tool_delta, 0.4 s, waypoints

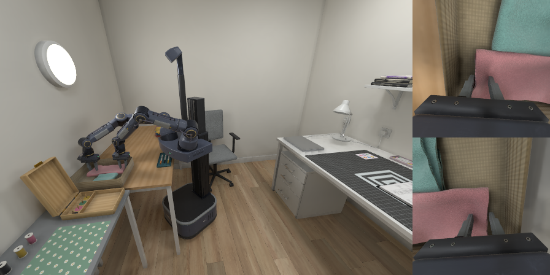R -888 675 1044, -3 100 0, -99 -3 -13, 36. L -669 676 1070, -7 100 0, -99 -7 -12, 32. Base. Camera 1490, -1 39 92, 100 3 0

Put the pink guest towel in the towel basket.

R500501492 L500501491 B500500500
